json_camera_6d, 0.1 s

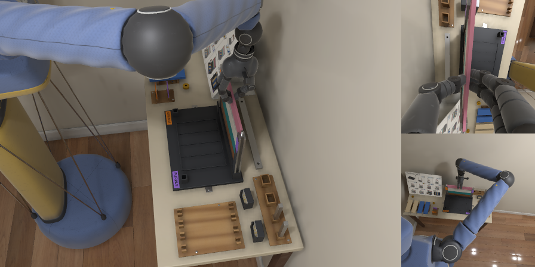R 107 -128 1230, -10 59 80, -98 7 -17, 1, tips 0 -14 176, 15 10 178, -15 10 177. Base. Camera 2066, 0 -58 -81
{"arm": {"position": [0.107, -0.128, 1.230], "rotation": [0.153, 0.806, -0.572, -0.983, 0.067, -0.168], "gripper": 0.001, "thumb": [0.000, -0.014, 0.176], "index": [0.015, 0.010, 0.178], "middle": [-0.015, 0.010, 0.177]}, "base": [0.000, 0.000, 0.000]}

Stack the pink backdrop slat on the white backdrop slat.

{"arm": {"position": [0.107, -0.120, 1.242], "rotation": [0.153, 0.806, -0.571, -0.984, 0.069, -0.167], "gripper": 0.000, "thumb": [0.000, 0.015, 0.160], "index": [0.015, -0.012, 0.166], "middle": [-0.015, -0.012, 0.166]}, "base": [0.000, 0.000, 0.000]}
